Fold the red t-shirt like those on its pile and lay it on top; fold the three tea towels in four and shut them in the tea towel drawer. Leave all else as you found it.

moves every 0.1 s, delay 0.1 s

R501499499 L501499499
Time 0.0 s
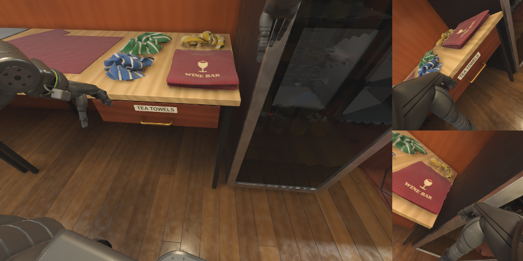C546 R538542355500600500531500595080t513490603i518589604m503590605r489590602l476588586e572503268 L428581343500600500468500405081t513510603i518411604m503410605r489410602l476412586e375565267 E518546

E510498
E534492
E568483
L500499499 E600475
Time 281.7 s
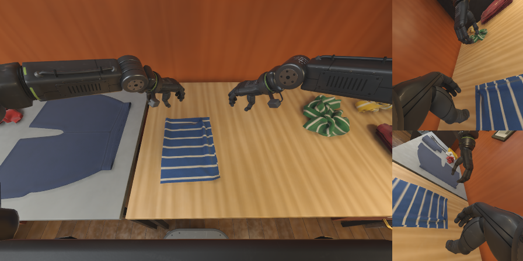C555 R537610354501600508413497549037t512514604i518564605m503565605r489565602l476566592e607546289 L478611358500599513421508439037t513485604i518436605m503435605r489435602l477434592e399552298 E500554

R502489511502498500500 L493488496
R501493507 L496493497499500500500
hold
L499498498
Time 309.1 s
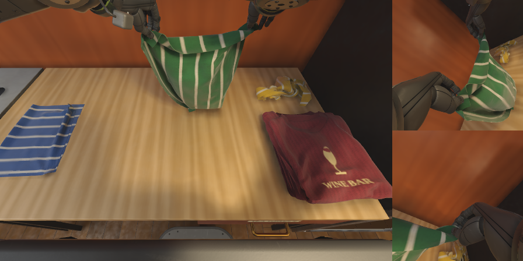C555 R532550361500592539530463588000t514538601i518549605m506547605r489543602l477544592e590509284 L472550351500594534448529420000t515460601i518449606m502453605r489457602l476456592e392529285 E500554

hold
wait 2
B500506500
B499516499
B499528499
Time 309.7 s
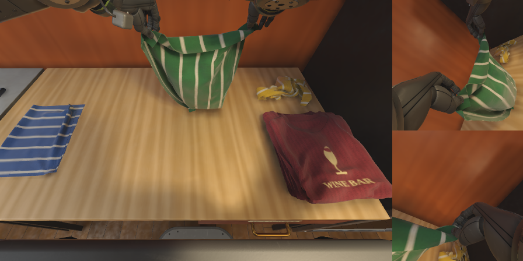C555 R532550361499592539530463588000t514538601i518549605m506547605r489543602l477544592e589509284 L471550351499594534448529420000t515460601i518449606m502453605r489457602l476456592e392529285 E500554

B499539499
B499548499
B498555498
B498559498
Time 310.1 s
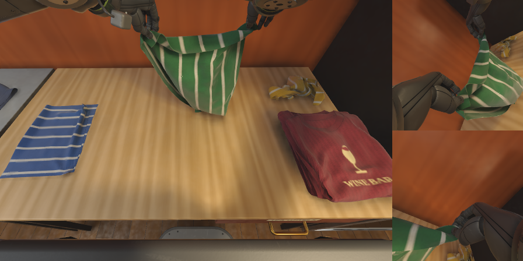C555 R531550361500592539530463588000t514538601i518549605m506547605r489543602l477544592e592508284 L471550351500594534448529420000t515460601i518449606m502453605r489457602l476456592e394529285 E500554

B498561498
B498561498
B498559498
B498555498
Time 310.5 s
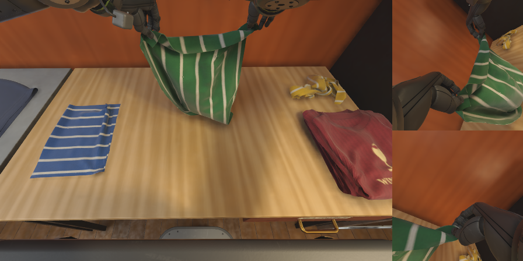C555 R532550361500592539530463588000t514538601i518549605m506547605r489543602l477544592e593509284 L472550351500594534448529420000t515460601i518449606m502453605r489457602l476456592e395529285 E500554

B499549498
B499540498
B499530499
B499519500
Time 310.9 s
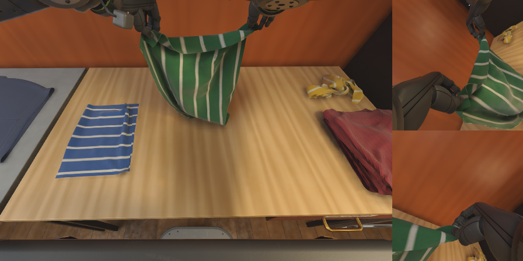C555 R532550361500592539530463588000t514538601i518549605m506547605r489543602l477544592e593509284 L472550351500594534448529420000t515460601i518449606m502453605r489457602l476456592e395529285 E500554

hold
hold
hold
hold
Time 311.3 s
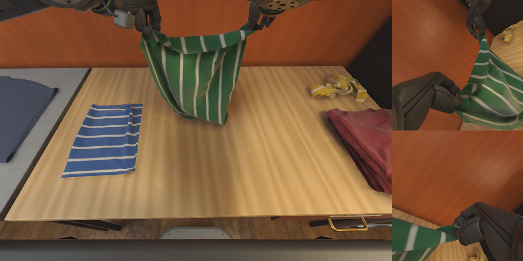C555 R532550361500592539530463588000t514538601i518549605m506547605r489543602l477544592e590509284 L472550351500594534448529420000t515460601i518449606m502453605r489457602l476456592e392529286 E500554

hold
hold
hold
hold
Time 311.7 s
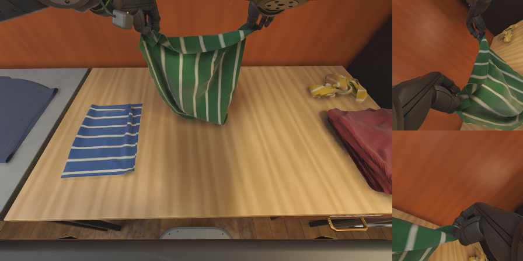C555 R532550361500592539530463588000t514538601i518549605m506547605r489543602l477544592e590509284 L472550351500594534448529420000t515460601i518449606m502453605r489457602l476456592e392529285 E500554

hold
hold
R500497499 L500497499
R500491499e499492501 L500491499e501492501
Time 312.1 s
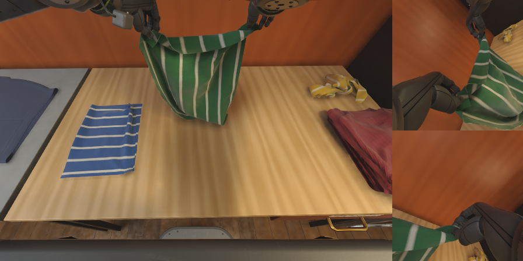C555 R532550361500592539530463588000t514538601i518549605m506547605r489543602l477544592e590509284 L472550351500594534448529420000t515460601i518449606m502453605r489457602l476456592e392529285 E500554

R500483499e499484501 L500483499e500484501
R500475498e499476501 L500475498e500476501
R500468498e499472500 L500468498e501472501
R500466498e499472500 L500466498e501470501
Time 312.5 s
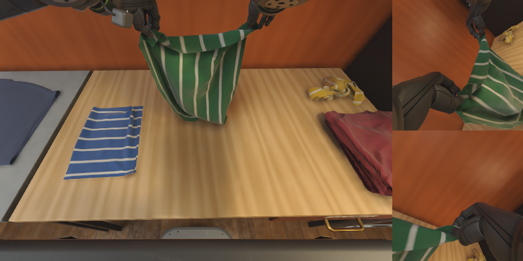C555 R532549361500592539530463588000t514538601i518549605m506547605r489543602l477544592e590510284 L472550351500594534448529420000t515460601i518449606m502453605r489457602l476456592e392530285 E500554

R500468499e499472501 L500468499e501471501
R500469499e500472501 L500469499e501471501
R501470499e500472501 L500470499e501471501
R501471499e500472501 L501470499e501471501
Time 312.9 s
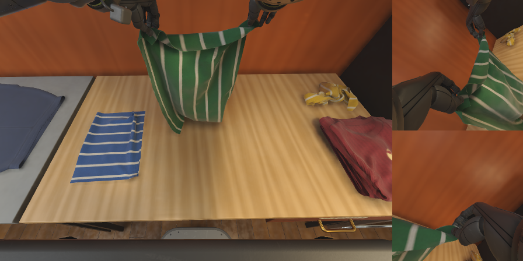C555 R532548361500592539530463588000t514538601i518549605m506547605r489543602l477544592e590509283 L472549351500594534448529420000t515460601i518449606m502453605r489457602l476456592e392529285 E500554

R500472498e499472501 L501471499e501472501
R500472498e499472501 L500471499e501472501
R500472498e499472501 L500472499e500473501
R500471499e499472501 L500471498e500472501
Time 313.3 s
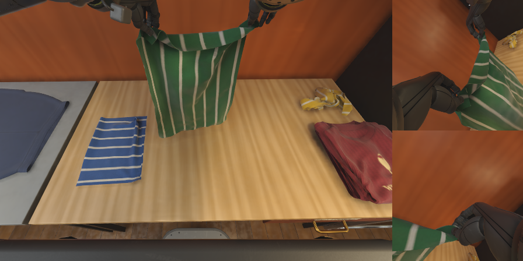C555 R532548361500592539530463588000t514538601i518549605m506547605r489543602l477544592e590509283 L472549351500594534448529420000t515460601i518449606m502453605r489457602l476456592e392529285 E500554

R500471499e499473501 L500472498e500472501
R500475499e500474502 L500475498e500474501
R501481498e500478503 L500481499e500478501
hold
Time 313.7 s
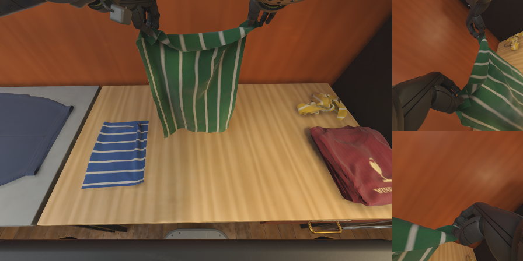C555 R532548361500592539530463588000t514538601i518549605m506547605r489543602l477544592e590509283 L472549350500594534448529420000t515460601i518449606m502453605r489457602l476456592e392529285 E500554

R501495499
hold
hold
hold
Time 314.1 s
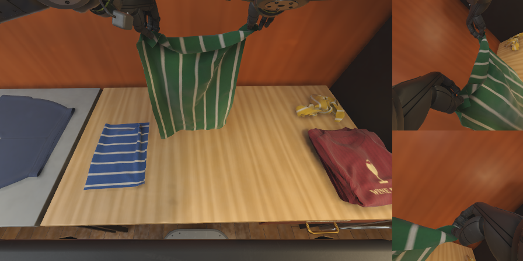C555 R532550361500592539530463588000t514538601i518549605m506547605r489543602l477544592e590509284 L472550351500594534448529420000t515460601i518449606m502453605r489457602l476456592e392529285 E500554

hold
hold
hold
hold
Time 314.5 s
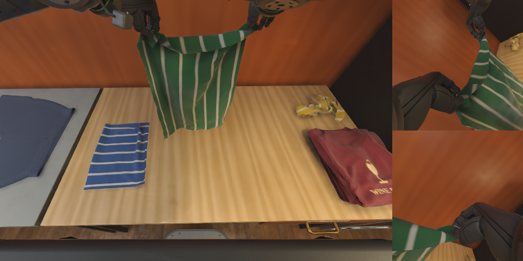C555 R532550361500592539530463588000t514538601i518549605m506547605r489543602l477544592e590509284 L472550351500594534448529420000t515460601i518449606m502453605r489457602l476456592e392529285 E500554

hold
hold
hold
hold
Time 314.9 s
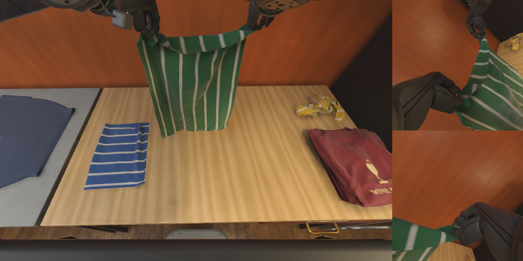C555 R532550361500592539530463588000t514538601i518549605m506547605r489543602l477544592e590509284 L472550351500594534448529420000t515460601i518449606m502453605r489457602l476456592e392529285 E500554

hold
hold
hold
hold
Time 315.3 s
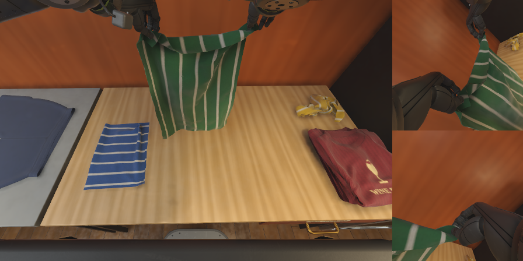C555 R532550361500592539530463588000t514538601i518549605m506547605r489543602l477544592e590509284 L472550351500594534448529420000t515460601i518449606m502453605r489457602l476456592e392529285 E500554

hold
hold
hold
hold
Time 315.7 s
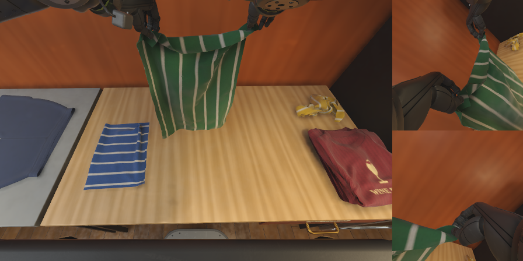C555 R532550361500592539530463588000t514538601i518549605m506547605r489543602l477544592e590509284 L472550351500594534448529420000t515460601i518449606m502453605r489457602l476456592e392529285 E500554

hold
hold
hold
hold
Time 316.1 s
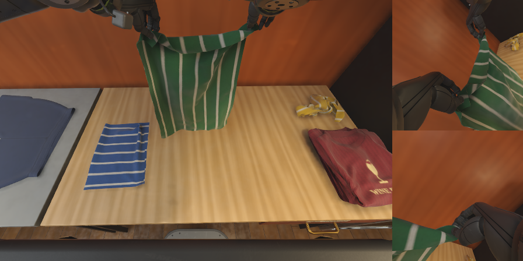C555 R532550361500592539530463588000t514538601i518549605m506547605r489543602l477544592e590509284 L472550351500594534448529420000t515460601i518449606m502453605r489457602l476456592e392529285 E500554

hold
hold
hold
hold
hold
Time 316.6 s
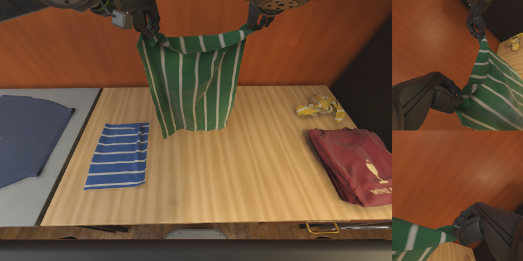C555 R532550361500592539530463588000t514538601i518549605m506547605r489543602l477544592e590509284 L472550351500594534448529420000t515460601i518449606m502453605r489457602l476456592e392529285 E500554

hold
hold
hold
hold
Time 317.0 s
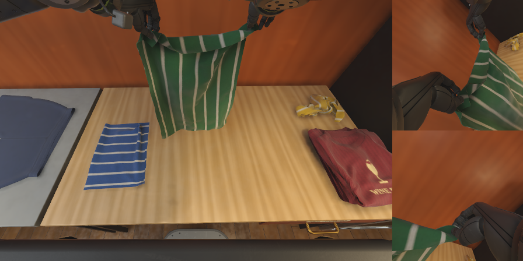C555 R532550361500592539530463588000t514538601i518549605m506547605r489543602l477544592e590509284 L472550351500594534448529420000t515460601i518449606m502453605r489457602l476456592e392529285 E500554

hold
R500500499 L501500497
R501500500500499499500 L502500495499500500500
R502501503500497499500 L504501492498501500500
R504501505500495498500 L507501488498502500500
R505503507500493498500 L510502484497503500500
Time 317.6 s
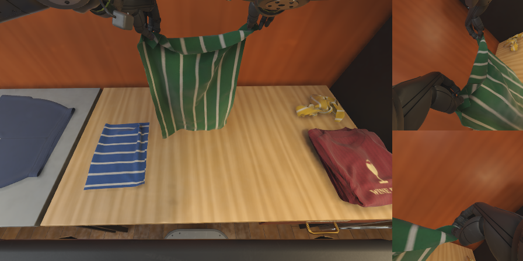C555 R532550362500592539528463589000t514538601i518549605m506547605r489543602l477544592e590509284 L472551349500594533447528420000t515460601i518449606m502453605r489457602l476456592e392529285 E500554

R506504509500492497500 L513503480496503501500
R505505512500490496500 L516504476494504501500
R505505514500489495500 L520505473493504501500
R504506515500487495500 L523506472493505501500
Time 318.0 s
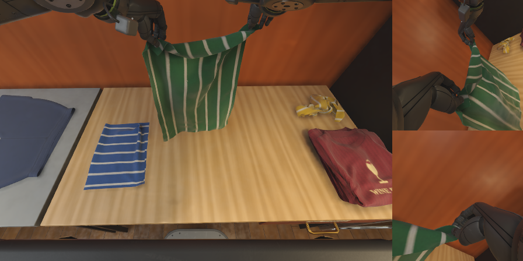C555 R534551365500592538518462591000t514538601i518549605m506547605r489543602l477544592e592511284 L476552343501596528444524421000t515460601i518449606m502453605r489457602l476456592e393528286 E500554

R503506515499487495500t505531478 L525506471492505501500
R502507514499486495500 L527506471492505500500
R500506514500486495500 L528506471492505500500e516490509
R499506513500486495500e500505504 L530506472492505500500
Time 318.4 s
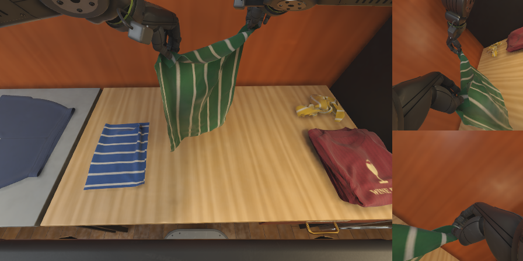C555 R534554370500593537503463593000t514539601i518549605m506548605r489543602l477544592e594514285 L484554334501598520440517422000t515460601i518449606m502453605r489457602l476456592e396526288 E500554

R497506511500487495500 L531506473492505501500
R496506510500487495500 L532506475492505501500
R494506509500487495500 L533507476492506501500
R493506508499486495500 L535507477492506500500
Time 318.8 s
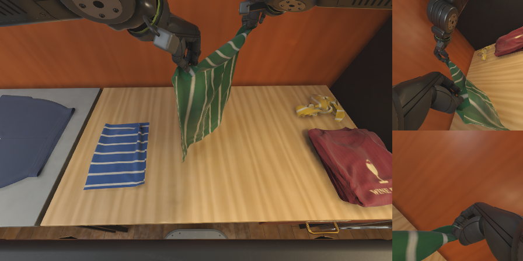C555 R533556375500593537487464592000t514539601i518549605m506548605r489543602l477544592e594516287 L494556326501599512436510424000t515460601i518449606m502453605r489457602l476456592e403522292 E500554

R492507507499486495500m498487494 L536507478492506500500
R491506505500486495500 L537506480492505500500
R490506504500486495500 L537506481493505500500e533494514
R489506502500487495500i498476488r500499500 L538506483493505500500
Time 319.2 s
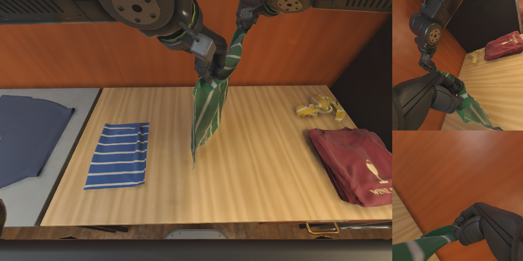C555 R531558377499593536471466589000t513539601i518549605m504547605r489543602l477544592e593517288 L506558319501600503431503428000t515460601i518448606m502453605r489457602l476456592e412520297 E500554

R489506500500487495500 L537506484493505500500
R490505499500488495500 L535506487493505501500
R490505499500489496500t505532478l500499500 L532505489494505500500
R492504498500491496500m501487493 L527504491495504500500
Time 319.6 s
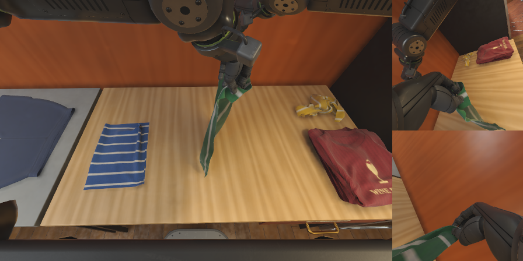C555 R527560377500594535456468584000t513538601i518548605m504547605r489542603l477544592e592518290 L518561315500600495427497431000t516459601i517448606m502453605r489457602l476456592e423519301 E500554

R493503498500493497500 L521504492496503500500i499528487
R495502498500495498500t505532477 L515502494497502500500
R496501498 L509501495498502500500r500501500
R497500499500498499500 L505500496
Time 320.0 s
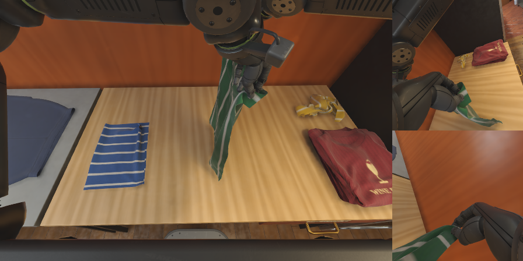C555 R525562377500594535449470581000t515538602i519548605m508547606r489542603l477543592e591519291 L524562313500600491426494433000t518457600i517446606m502454604r489457602l476456592e431520303 E500554

Li499530486
Lm502511495
hold
hold
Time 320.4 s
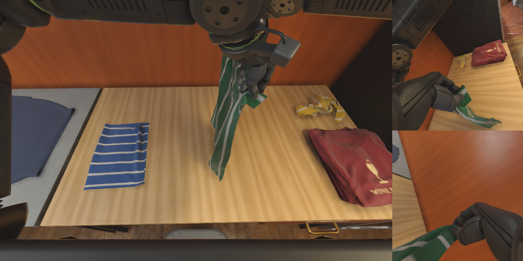C555 R525562377500594534447471580000t515538602i519548605m508547606r489542603l477543592e591519291 L526562313499600490425493434000t519456600i517446607m505455605r489458602l476456592e433520304 E500554

hold
Lt500472479m498511494
hold
Ll500501500
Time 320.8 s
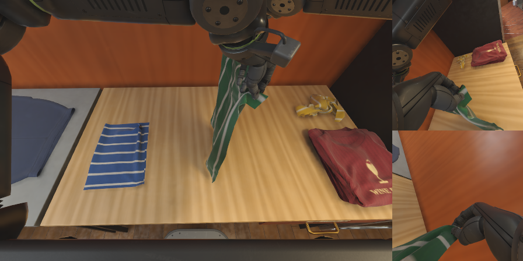C555 R525562377500594534447471580000t515538602i519548605m508547606r489542603l477543592e591519291 L526562313499600490425493434000t519456600i517446607m506454605r489458602l476456592e433520304 E500554

hold
hold
hold
hold
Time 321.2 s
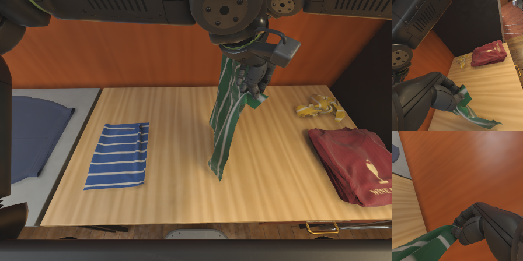C555 R525562377500594534447471580000t515538602i519548605m508547606r489542603l477543592e591519291 L526562313500600490425493434000t519456600i517446607m505455605r489458602l476457592e433520304 E500554

hold
hold
hold
hold
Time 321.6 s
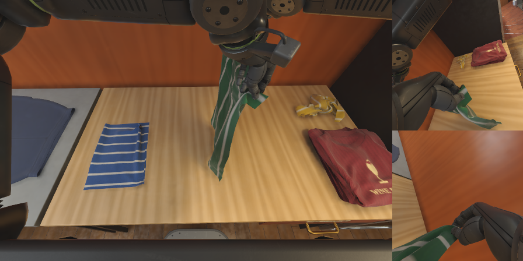C555 R525562377500594534447471580000t515538602i519548605m508547606r489542603l477543592e591519291 L526562313500600490425493434000t519456600i517446607m505455605r489458602l476457592e433520304 E500554

hold
hold
hold
hold
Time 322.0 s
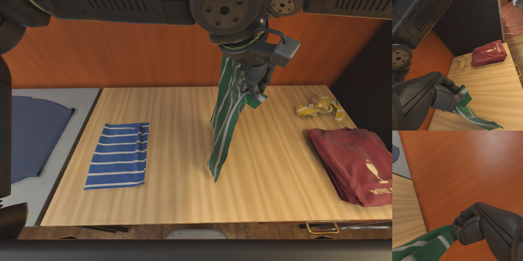C555 R525562377500594534447471580000t515538602i519548605m508547606r489542603l477543592e591519291 L526562313500600490425493434000t519456600i517446607m505455605r489458602l476457592e433520304 E500554

hold
hold
hold
hold
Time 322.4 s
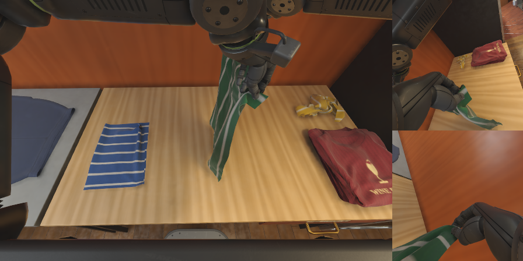C555 R525562377500594534447471580000t515538602i519548605m508547606r489542603l477543592e591519291 L526562313500600490425493434000t519456600i517446607m505455605r489458602l476457592e433520304 E500554

hold
hold
hold
hold
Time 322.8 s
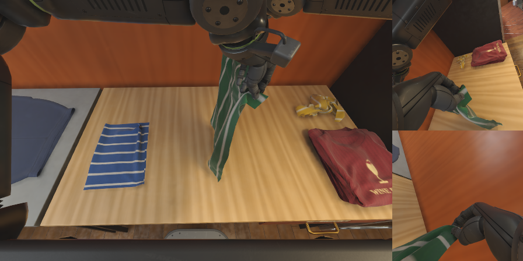C555 R525562377500594534447471580000t515538602i519548605m508547606r489542603l477543592e591519291 L526562313500600490425493434000t519456600i517446607m505455605r489458602l476457592e433520304 E500554

hold
hold
hold
R499500500 L498500497
R498501500 L496501497
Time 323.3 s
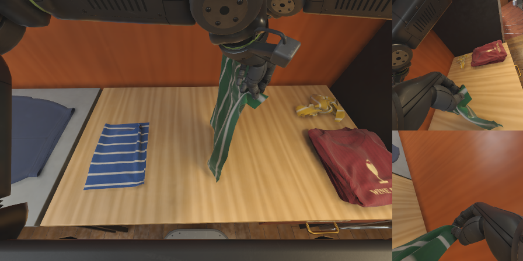C555 R525562377500594534447471580000t515538602i519548605m508547606r489542603l477543592e591519291 L526562313500600490425493434000t519456600i517446607m505455605r489458602l476457592e433520304 E500554

R495503499 L494503498
R493504498500500500500 L492505498
R490507498500499500500e493499505 L489507498
R487509497 L486510498499501499500
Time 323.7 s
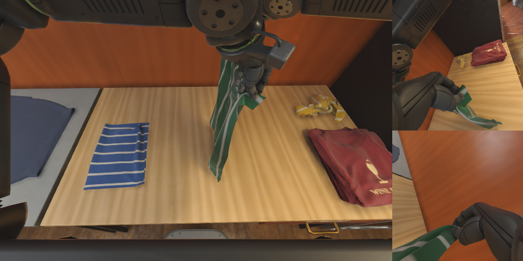C555 R524563376500594534447471580000t515538602i519548605m508547606r489542603l477543592e591519292 L525563313499600490425493434000t519456600i517446607m505455605r489458602l476457592e431520304 E500554

R484512497500498500500 L483512499
R481514496 L480514500
R478516497500498499500 L477516499e477509497
R475517497501497499500 L474518499
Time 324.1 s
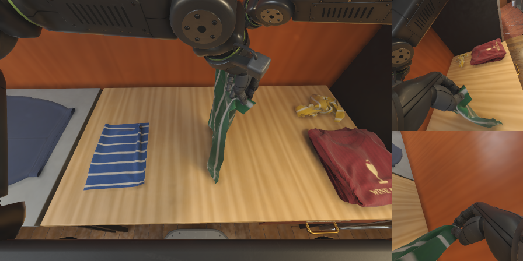C555 R520566376500594534446471579000t515538601i519548605m508547606r489542603l477543592e589520293 L520567313500599490425493434000t519456600i517446607m505454605r489458602l476457592e427523304 E500554

R473518497501497499500 L471519499
R470520498500496499500 L469520499499501500500
R469520498500496499500e477506515 L468520499
R468520499500496498500 L468520499
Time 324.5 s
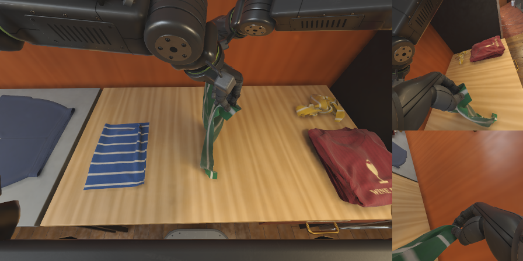C555 R512572375500594534443472577000t515539601i518548605m508547606r489542602l477543592e584521297 L512572313500599489425493435000t520456600i517446607m505454605r489458602l476457592e418526303 E500554

R468519499500496498500 L468520498499500500500
R469519499500496498500 L468520498
R469519498501496499500 L469519498499500500500
R469519498501496499500 L470519498
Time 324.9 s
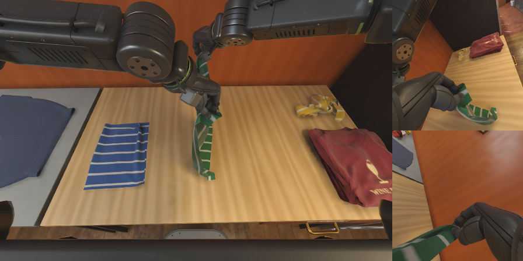C555 R502579375500594534439473575000t515539601i518548605m508547606r489542602l477543592e576523302 L502579313501599489424493435000t520456600i518446607m505454605r489458602l476457592e409531300 E500554

R469519498501496499500 L470519498498500501500
R470519499501496499500 L470519498e475514485
R470518499501497499500 L470519499498499501500e473513483
R470518499501497499500 L470519499e475513482
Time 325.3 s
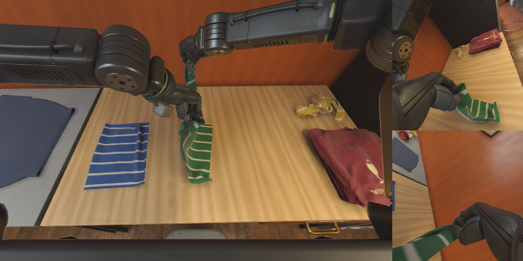C555 R492585375500594535435474572000t515539601i518548605m508547606r489542602l477543592e569527306 L492585313501599487425492435000t520456600i518446607m505454605r489458602l476457592e399537295 E500554

R470518498501497499500 L471519499498499500500
R471518498502497499500e478523511 L471519498
R471518498502497499500 L471519498498499501500
R471518499502497500500 L471519499498499501500
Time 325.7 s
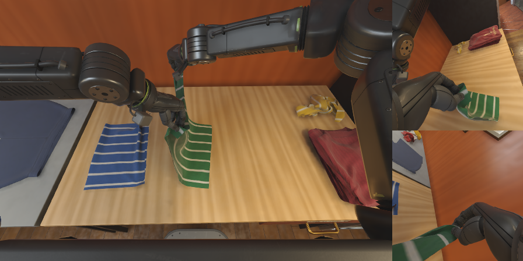C555 R482591375501594535433474569000t515539601i518548605m508547606r489542602l477543592e561532309 L483591313501599485425491434000t520456600i518446607m505454605r489458602l476457592e391541289 E500554

R471518499501497500500 L472518499
R471518499501497499500 L472518499498499500500
R471518498501497499500 L471518498
R472518498502497499500 L471518498498499501500
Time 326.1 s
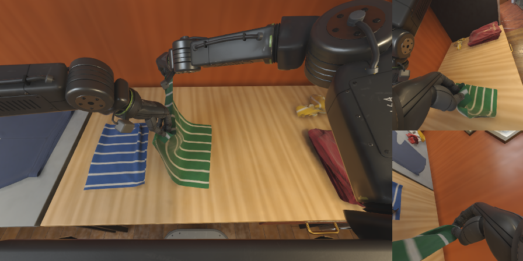C555 R473597375500593536430474567000t515539601i518548605m508547606r489542602l477543592e554539312 L473598313501599484426489433000t520456600i518446607m505454605r489458602l476457592e385546282 E500554

R473517498502497499500 L472518498
R474516499502497500500 L474517499498499501500
R477514499501497500500e479522501 L477515499
R479513499e482527501 L479513499
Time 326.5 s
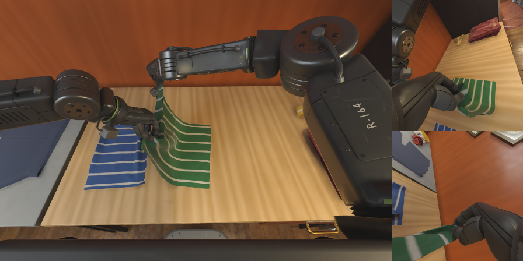C555 R464603375500593538428474564000t515539601i518548605m508547606r489542602l477543592e546544313 L464604313501598482427488433000t520456600i518446607m505454605r489458602l476457592e379551274 E500554

R482511499501498499500e484525500 L482511499
R485510499e486522499 L485510499499500500500
R488508499e487518499 L488508499
R491506499501499500500e491516499 L491506499
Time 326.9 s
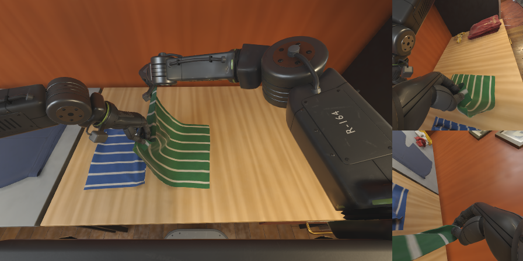C555 R457607375500592538426474562000t515539601i518548605m508547606r489542602l477543592e540551313 L458607313501598481427487433000t520456600i518446607m505454605r489458602l476457592e376553269 E500554

R494504499e493513500 L493504499499499501500
R496503499501499500500e495512499 L496503499
hold
hold
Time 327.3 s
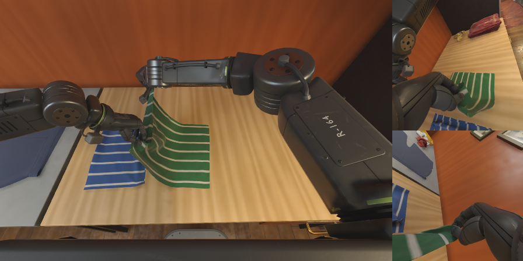C555 R454609375500592539426474562000t515539601i518548605m508547606r489542602l477543592e538555313 L455609314501598480428486432000t520456600i518446607m505454605r489458602l476457592e375554267 E500554

hold
hold
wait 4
R501501499 L502501498
R501508499e499510500 L502508498e501506501
